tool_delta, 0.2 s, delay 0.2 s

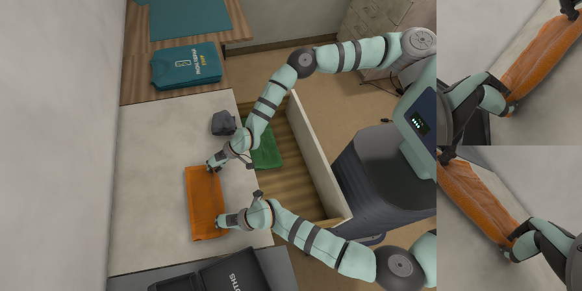R -58 804 366, -17 98 -4, -96 -17 -24, 0, tips 14 31 102, 14 48 103, 5 37 55. L -26 804 168, -17 98 -1, 98 17 6, 0, tips 13 -31 102, 14 -48 103, 6 -36 56. Base. Camera 1648, -4 86 51, 100 5 0

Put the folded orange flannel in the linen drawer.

R500502501t500508499i501493498m500501498 L500498502t501492498i501508498m500500498 B500500500
